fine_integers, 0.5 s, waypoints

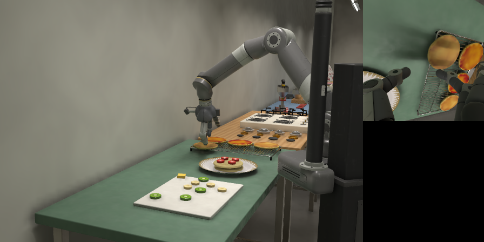R 624 273 87, 23 -16 -96, 81 -52 28, 60, tips 0 -43 167, 30 125 157, 0 40 169, -30 124 157. Base. Camera -1220 970 510, 94 -29 -17, -29 -96 1
62364,27253,8729,25319,13777,1872,5982,0,-4294,16710,3034,12454,15680,0,4018,16901,-3034,12443,15719,0,0,0

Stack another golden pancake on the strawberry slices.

68390,27462,6777,25575,11753,2036,5948,0,-4295,16693,3034,12460,15673,0,4008,16909,-3034,12509,15689,-2,0,-1
